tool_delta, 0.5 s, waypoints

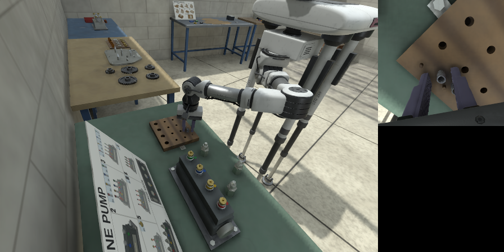R 39 555 648, 0 100 0, -100 0 3, 29. Base. Camera 596, 5 64 77, 100 -8 0

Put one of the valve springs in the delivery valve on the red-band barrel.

R500500500500499501471
